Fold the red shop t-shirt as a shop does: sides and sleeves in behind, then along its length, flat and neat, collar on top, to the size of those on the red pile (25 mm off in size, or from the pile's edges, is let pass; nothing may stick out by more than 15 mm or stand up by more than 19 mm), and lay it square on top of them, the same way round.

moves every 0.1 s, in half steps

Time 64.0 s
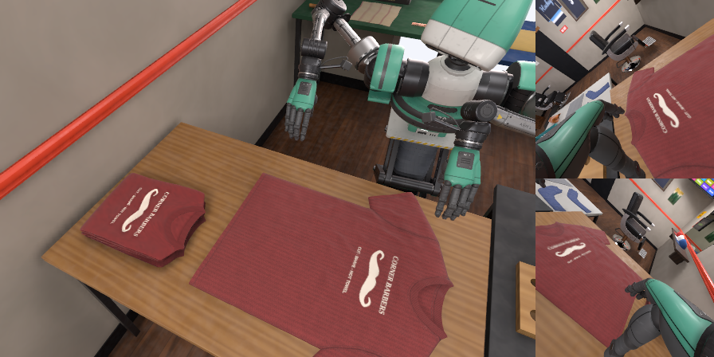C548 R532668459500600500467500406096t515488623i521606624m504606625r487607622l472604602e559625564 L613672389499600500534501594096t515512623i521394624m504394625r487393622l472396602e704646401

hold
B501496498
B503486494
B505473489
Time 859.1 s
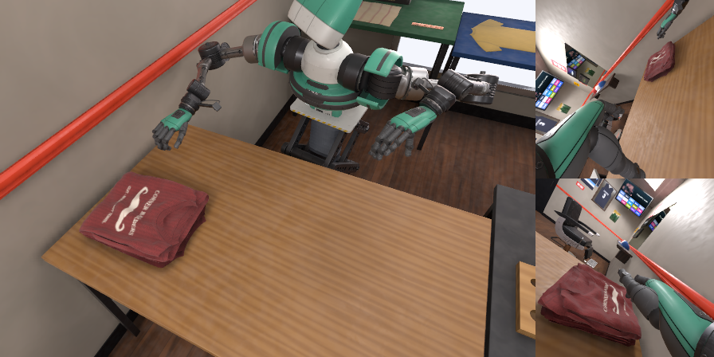C548 R421696468475588460454453425000t564596580i523581605m504585611r486578606l468569591e445675590 L585659417479592467592530526096t515512623i521394624m504394625r487393622l472396602e673659487

R464540536495490503500
R466540532496490501500
R468542528496490501500
R469544525495492503500
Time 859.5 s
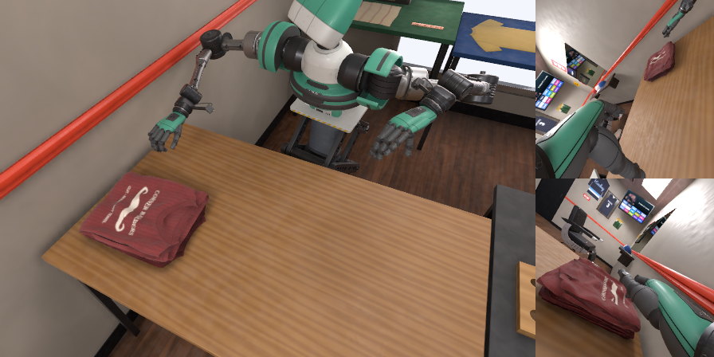C548 R414705474477586455460450423000t564596580i523581605m504585611r486578606l468569591e447668598 L585659417479592467592530526096t515512623i521394624m504394625r487393622l472396602e673659487

R471546524495492503500
R476548521495490503500
R476548518495490503500
R481546515494490502500
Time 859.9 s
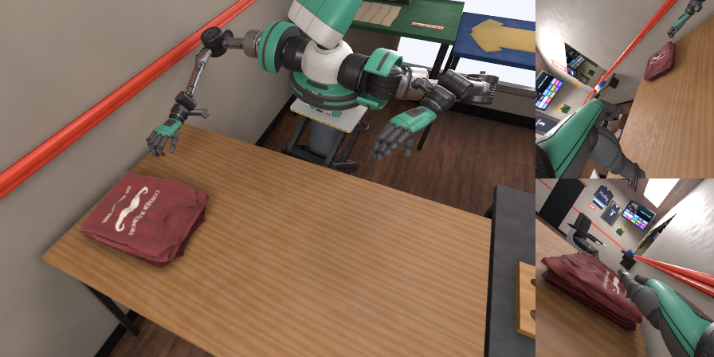C548 R408714478478584450467446423000t564596580i523581605m504585611r486578606l468569591e448667600 L585659417479592467592530526096t515512623i521394624m504394625r487393622l472396602e673659487

R483544511494492502500
R484546508494492502500
R484546505495492503500
R488546503497492502500
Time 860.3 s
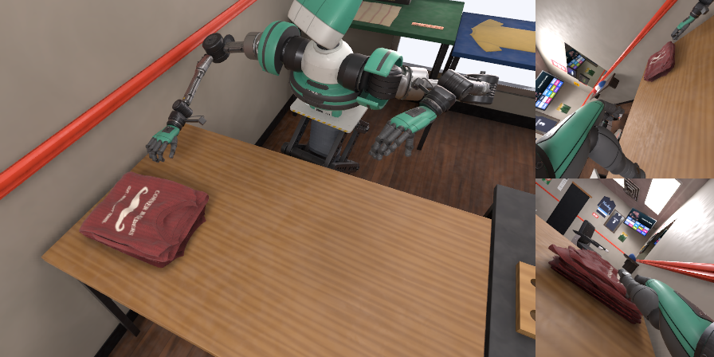C548 R404724480480581445473442423000t564596580i523581605m504585611r486578606l468569591e449675600 L585659417479592467592530526096t515512623i521394624m504394625r487393622l472396602e673659487

R491546501496494501500
R493542500494494502500
R493542500494494502500
R493536497496494501500
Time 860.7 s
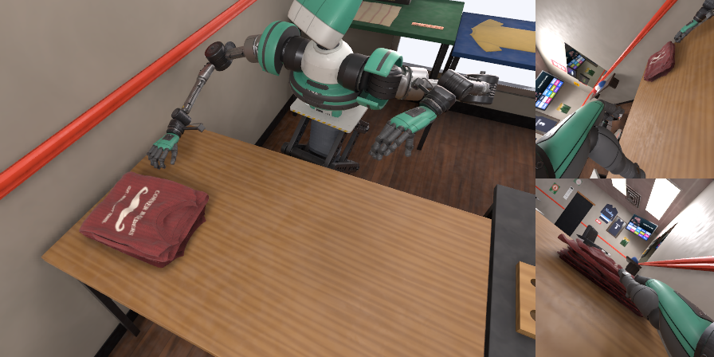C548 R403733480482579441477439424000t564596580i523581605m504585611r486578606l468569591e451683597 L585659417479592467592530526096t515512623i521394624m504394625r487393622l472396602e673659487

R495528496498496501500
R499516498498498501500
R500504500
hold
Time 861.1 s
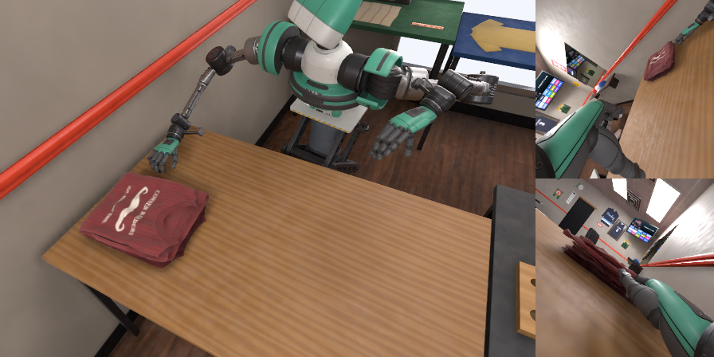C548 R402737479483578440479437425000t564596580i523581605m504585611r486578606l468569591e451686596 L585659417479592467592530526096t515512623i521394624m504394625r487393622l472396602e673659487

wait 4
R500498500
hold
hold
hold
R498498497
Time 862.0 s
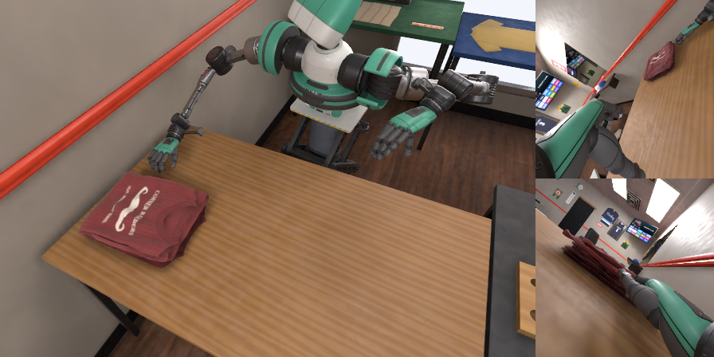C548 R402736479483578440479437425000t564596580i523581605m504585611r486578606l468569591e451686596 L585659417479592467592530526096t515512623i521394624m504394625r487393622l472396602e673659487

R497498495
R498500494
R500502493
R498500489
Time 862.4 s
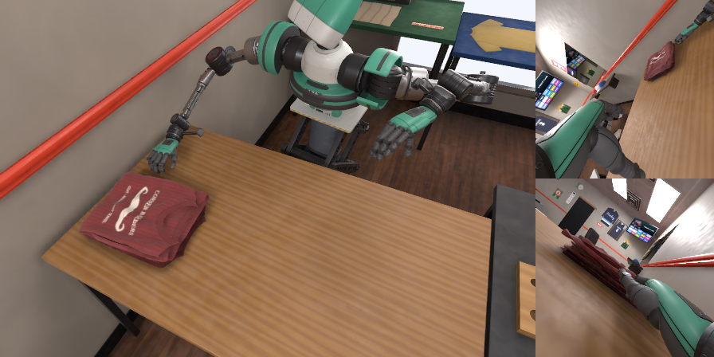C548 R401736478483578440479437425000t564596580i523581605m504585611r486578606l468569591e451686594 L585659417479592467592530526096t515512623i521394624m504394625r487393622l472396602e673659487

R496498491
R496498491
R498500489
R497500488
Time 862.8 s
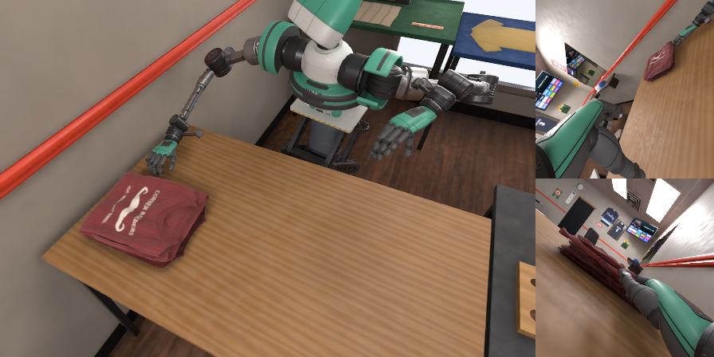C548 R401736476483578440479437425000t564596580i523581605m504585611r486578606l468569591e450687592 L585659417479592467592530526096t515512623i521394624m504394625r487393622l472396602e673659487

R497500488
R497498488
R497498488
R497500488
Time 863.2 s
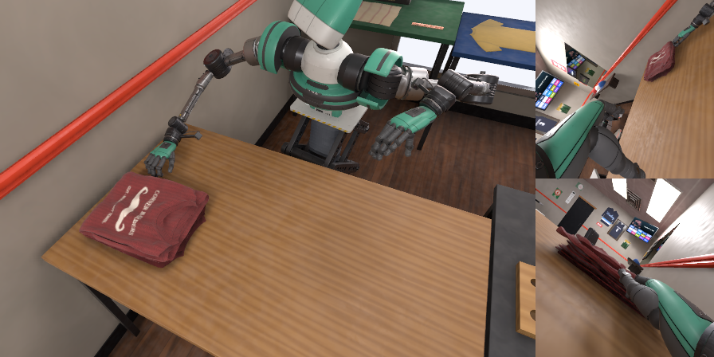C548 R400736473483578440479437425000t564596580i523581605m504585611r486578606l468569591e449687590 L585659417479592467592530526096t515512623i521394624m504394625r487393622l472396602e673659487

R497500488
R497500488
R497498488
R498500489
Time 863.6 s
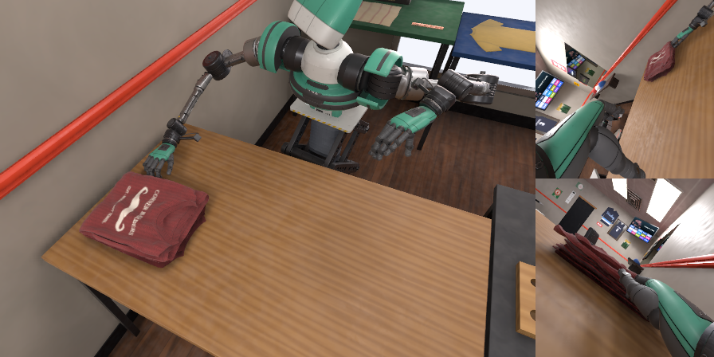C548 R399736470483578440479437425000t564596580i523581605m504585611r486578606l468569591e448687588 L585659417479592467592530526096t515512623i521394624m504394625r487393622l472396602e673659487

R496500491
R496500491
R497498492
R500500493
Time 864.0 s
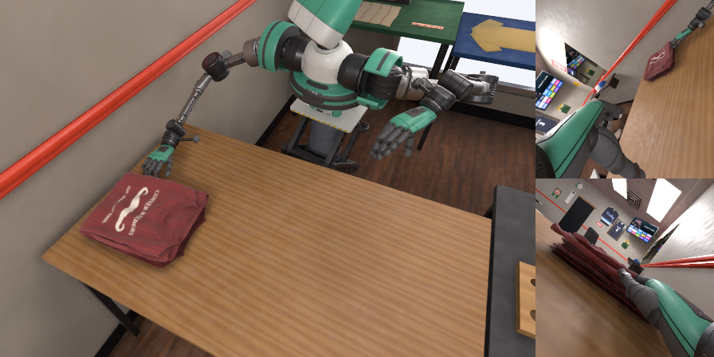C548 R399736469483578440478437425000t564596580i523581605m504585611r486578606l468569591e448688586 L585659417479592467592530526096t515512623i521394624m504394625r487393622l472396602e673659487

R498500494
Rm501499500
hold
hold
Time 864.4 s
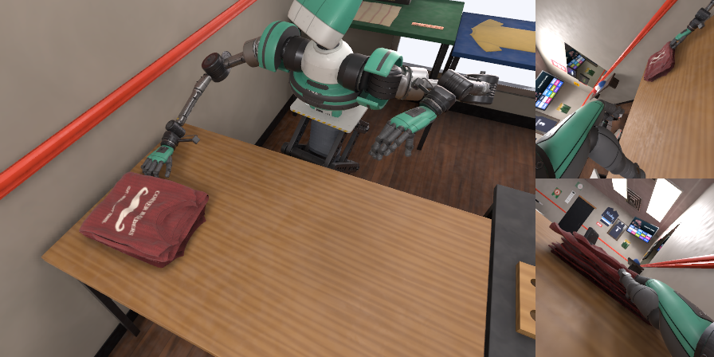C548 R398736468483578440478437425000t564596580i523581605m505584611r486578606l468569591e448688585 L585659417479592467592530526096t515512623i521394624m504394625r487393622l472396602e673659487

R504500509
R509500521
R512498528
R513498527
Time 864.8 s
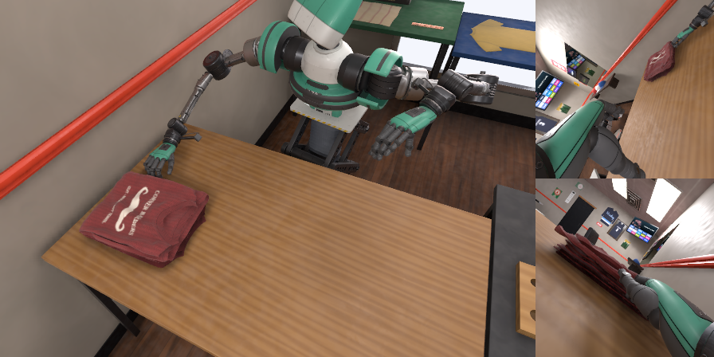C548 R400736472483578440478437425000t564596580i523581605m505584611r486578606l468569591e449687588 L585659417479592467592530526096t515512623i521394624m504394625r487393622l472396602e673659487

R514498522500498500500
R514500514
R515500504
R518500498
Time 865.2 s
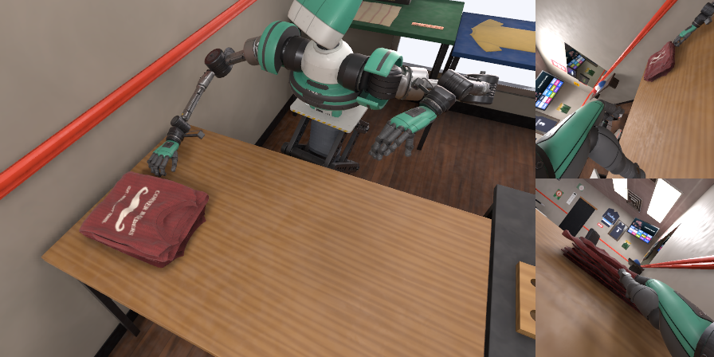C548 R403736474483578440479437425000t564596580i523581605m505584611r486578606l468569591e450687592 L585659417479592467592530526096t515512623i521394624m504394625r487393622l472396602e673659487

R523500492
R528500491
R531498489
R531498489
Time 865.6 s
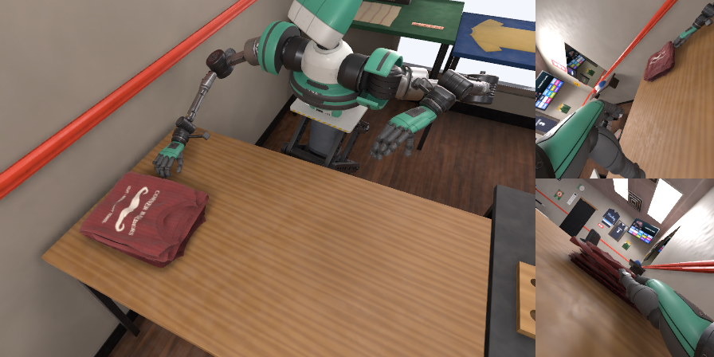C548 R409736472483578440479437425000t564596580i523581605m505584611r486578606l468569591e451689593 L585659417479592467592530526096t515512623i521394624m504394625r487393622l472396602e673659487

R531500489
R525500491
R516500495
hold
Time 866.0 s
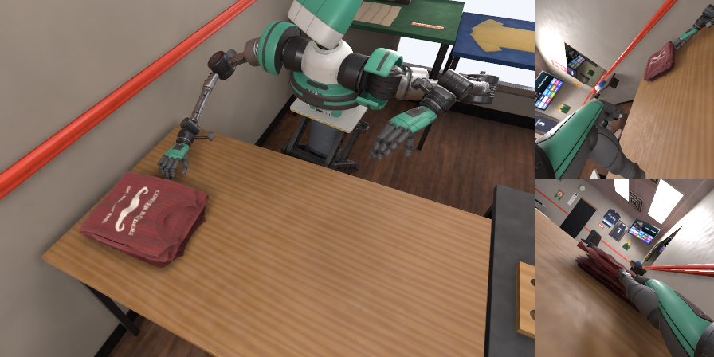C548 R414736471483578440479438425000t564596580i523581605m505584611r486578606l468569591e453691594 L585659417479592467592530526096t515512623i521394624m504394625r487393622l472396602e673659487

hold
hold
R499500498
R498500494
R497498492
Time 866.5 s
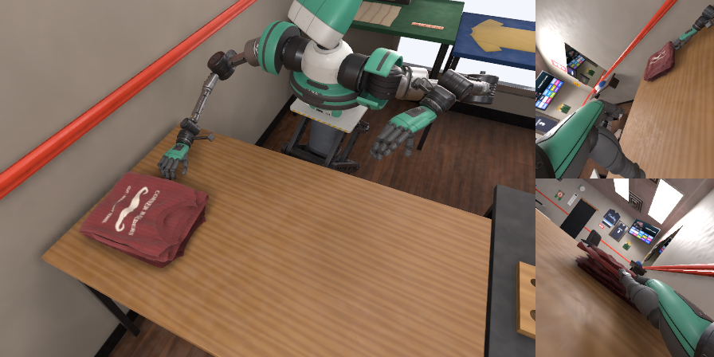C548 R413736470483578440479437425000t564596580i523581605m505584611r486578606l468569591e452691593 L585659417479592467592530526096t515512623i521394624m504394625r487393622l472396602e673659487

R497498492
R497500492
R498500489
R498500489
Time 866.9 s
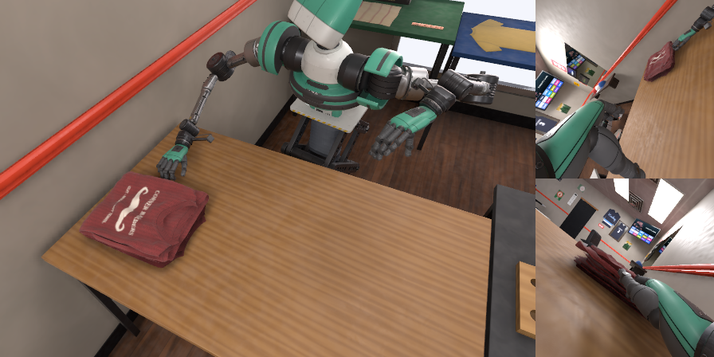C548 R413736468483578440479437425000t564596580i523581605m505584611r486578606l468569591e452691592 L585659417479592467592530526096t515512623i521394624m504394625r487393622l472396602e673659487

R497498488
R495500489500502500500
R495500489
R498500489
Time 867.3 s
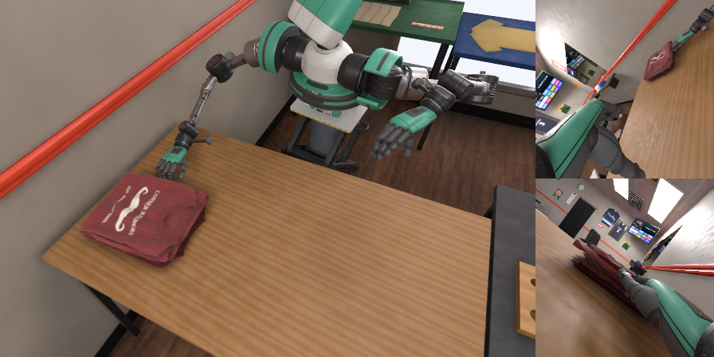C548 R412736466483578440479437425000t564596580i523581605m505584611r486578606l468569591e451691589 L585659417479592467592530526096t515512623i521394624m504394625r487393622l472396602e673659487

R498498489
R498500489
R495498489
R496500491
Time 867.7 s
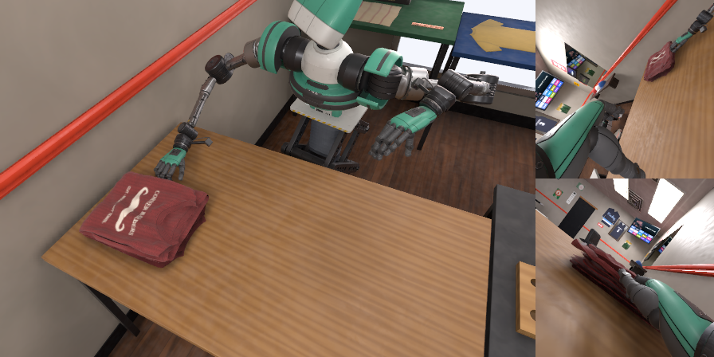C548 R411736463483578440478437425000t564596580i523581605m505583611r486578606l468569591e450692587 L585659417479592467592530526096t515512623i521394624m504394625r487393622l472396602e673659487

R497498492m499501500
R498500494
R498500494
hold
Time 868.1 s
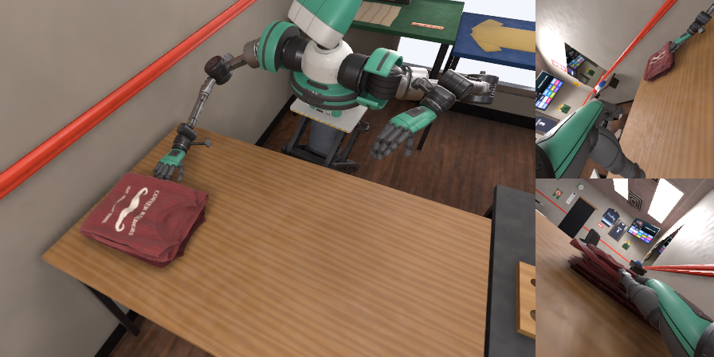C548 R411736462483578440478437425000t564596580i523581605m504584611r486578606l468569591e450692586 L585659417479592467592530526096t515512623i521394624m504394625r487393622l472396602e673659487

hold
hold
hold
hold
hold
Rm501500500
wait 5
R503500508
R507500517m499501501
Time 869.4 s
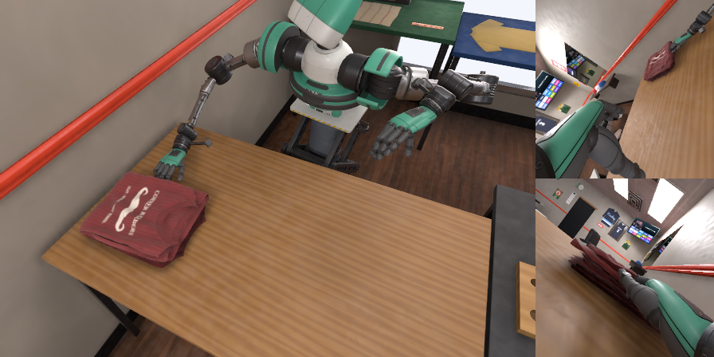C548 R411737463483578440478437425000t564596580i523581605m505584611r486578606l468569591e450692586 L585659417479592467592530526096t515512623i521394624m504394625r487393622l472396602e673659487

R509500525
R510500529
R510500529m500499499
R511500524
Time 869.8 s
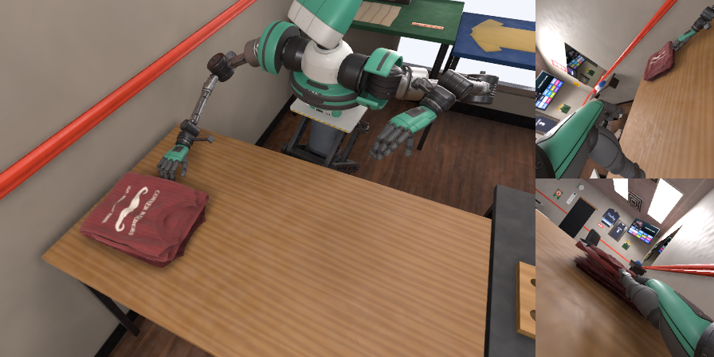C548 R413737469483578440479437425000t564596580i523581605m504584611r486578606l468569591e452692592 L585659417479592467592530526096t515512623i521394624m504394625r487393622l472396602e673659487

R511500517
R510500512
R513500506
R517500501
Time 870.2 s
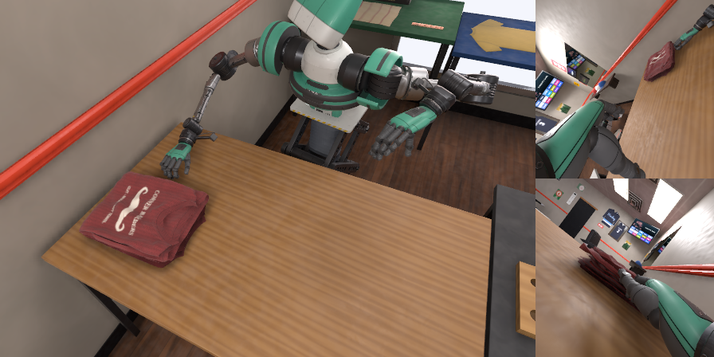C548 R416737471483578440479437425000t564596580i523581605m505584611r486578606l468569591e454692595 L585659417479592467592530526096t515512623i521394624m504394625r487393622l472396602e673659487

R524500496
R527498494
R531500492
R531498492
